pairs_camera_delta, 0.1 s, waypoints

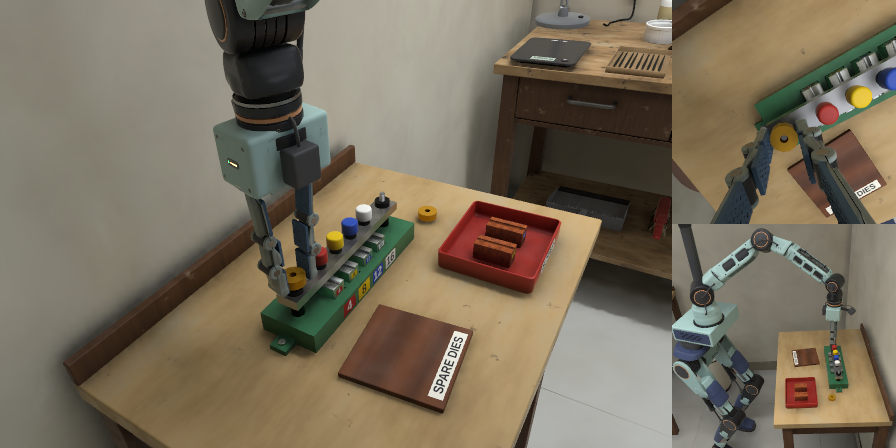R -50 50 594, 6 83 56, 73 -42 53, 29. Base. Camera 465, -7 -83 -56

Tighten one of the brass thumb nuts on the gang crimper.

position x=+1 y=+0 z=-1 rotation rx=-0.1 ry=-0.1 rz=-0.2 grip=-28 | base forward=+0 left=+0 turn_left=+0.0
